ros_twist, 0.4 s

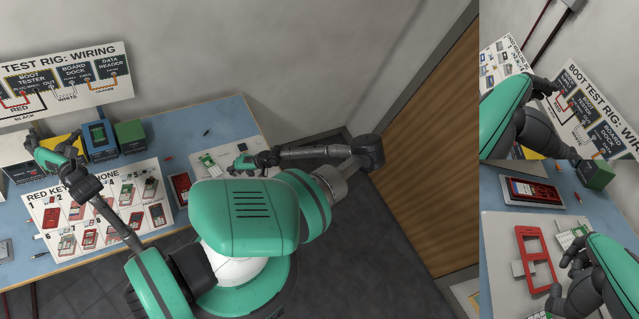R 320 -278 38, -6 10 -99, 80 60 1, 13, tips 18 27 107, 18 66 108, 6 43 74, -10 40 66, -21 39 60. L 541 239 460, 86 -44 -26, -47 -88 -4, 96, tips 15 12 123, 21 -106 124, 4 -106 125, -13 -107 122, -28 -104 102. Base. Camera -147 215 1326, 36 -36 -86, -56 -82 11

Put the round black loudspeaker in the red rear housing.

right_twist: {linear: {x: -0.051, y: -0.215, z: -0.025}, angular: {x: 0.07, y: 0.02, z: -0.72}}
right_gripper: {position: 0.013}
right_thumb: {thumb_x: 0.000, thumb_y: 0.000, thumb_z: 0.000}
right_index: {index_x: 0.000, index_y: 0.000, index_z: 0.000}
right_middle: {middle_x: 0.000, middle_y: 0.000, middle_z: 0.000}
right_ring: {ring_x: 0.000, ring_y: 0.000, ring_z: 0.000}
right_little: {little_x: 0.000, little_y: 0.000, little_z: 0.000}
left_twist: {linear: {x: 0.000, y: 0.000, z: 0.000}, angular: {x: 0.00, y: 0.00, z: 0.00}}
left_gripper: {position: 0.096}
left_thumb: {thumb_x: 0.000, thumb_y: 0.000, thumb_z: 0.000}
left_index: {index_x: 0.000, index_y: 0.000, index_z: 0.000}
left_middle: {middle_x: 0.000, middle_y: 0.000, middle_z: 0.000}
left_ring: {ring_x: 0.000, ring_y: 0.000, ring_z: 0.000}
left_little: {little_x: 0.000, little_y: 0.000, little_z: 0.000}
cmd_vel: {linear: {x: 0.000, y: 0.000}, angular: {z: 0.000}}
